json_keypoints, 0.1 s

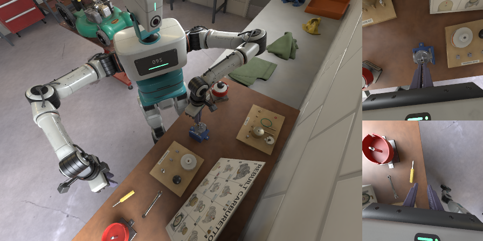R 546 -360 141, 0 0 -100, -96 -27 0, 32. L 396 104 128, 0 1 -100, 54 -84 0, 4. Base. Camera 792 -69 864, -50 11 -86, 33 94 -7
{"right": {"points": [545.7, -359.9, 261.2, 570.3, -352.9, 141.2, 520.7, -367.0, 141.3]}, "left": {"points": [396.3, 103.8, 247.5, 402.6, 94.5, 127.5, 389.9, 114.4, 127.6]}, "base": [0.0, 0.0, 0.000]}

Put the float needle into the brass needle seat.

{"right": {"points": [545.9, -359.7, 261.8, 570.5, -352.7, 141.8, 520.9, -366.7, 141.8]}, "left": {"points": [396.1, 102.7, 235.5, 402.8, 92.7, 115.5, 389.4, 113.4, 115.6]}, "base": [0.0, 0.1, 0.000]}
